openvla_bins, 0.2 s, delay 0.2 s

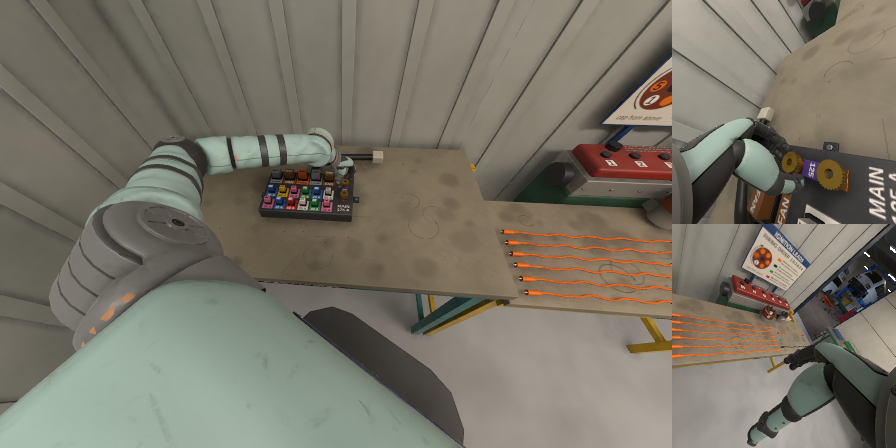R 591 154 126, 2 56 83, 87 -42 27, 81, tips 13 -10 103, 18 89 104, 3 90 105. L 29 -140 733, 1 57 82, -68 60 -42, 31, tips 12 -18 105, 18 -61 106, 3 -61 106. Base. Camera 599, -2 -56 -83

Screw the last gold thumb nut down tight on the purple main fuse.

128 128 128 128 128 128 255 128 128 128 128 128 128 128 128 128 129 128 128 128 81 59 99 128 128 128 128 128 128 128 128 128 128 128 128
